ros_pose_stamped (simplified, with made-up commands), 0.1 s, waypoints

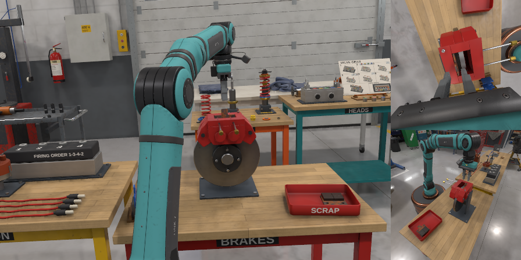R 786 -36 1106, 1 0 -100, -96 -26 0, 26. Base. Camera -517 -306 1322, 93 28 -25, 27 -96 -6
pose: {position: {x: 0.7855, y: -0.0360, z: 1.1056}, orientation: {x: -0.795, y: 0.607, z: -0.004, w: 0.000}}
gripper: {position: 0.0260}
base: {forward: 0.0000, left: 0.0000, turn_left: 0.000}

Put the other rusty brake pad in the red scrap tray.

pose: {position: {x: 0.7852, y: -0.0334, z: 1.0594}, orientation: {x: -0.795, y: 0.607, z: -0.007, w: 0.004}}
base: {forward: -0.0003, left: 0.0000, turn_left: 0.000}
